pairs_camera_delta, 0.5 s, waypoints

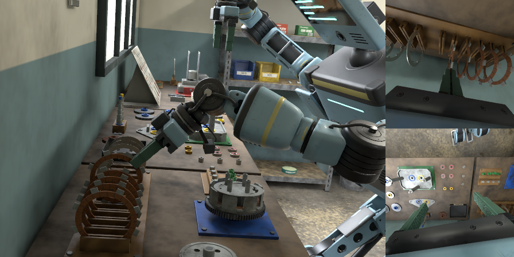R 94 -264 1419, -8 97 24, 27 25 -93, 110. L -117 68 942, -76 64 12, 5 23 -97, 2. Base. Camera 434, 8 -97 -24

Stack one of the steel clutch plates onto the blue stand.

R: position x=+0 y=+0 z=+0 | L: position x=-2 y=+22 z=+5 grip=-1 | base forward=+0 left=+0 turn_left=+0.0
